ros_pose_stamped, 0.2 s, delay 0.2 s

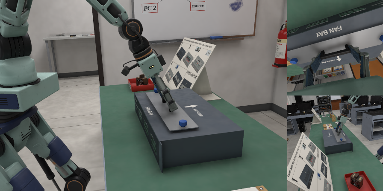R 596 3 29, 41 13 -90, -33 95 -1, 102. Camera 657 -832 332, -17 93 -32, 99 16 -4
pose: {position: {x: 0.5957, y: 0.0025, z: 0.0295}, orientation: {x: -0.162, y: 0.962, z: 0.032, w: 0.219}}
gripper: {position: 0.1024}

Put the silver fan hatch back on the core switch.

pose: {position: {x: 0.5954, y: 0.0029, z: 0.0266}, orientation: {x: -0.162, y: 0.962, z: 0.032, w: 0.219}}
gripper: {position: 0.0884}
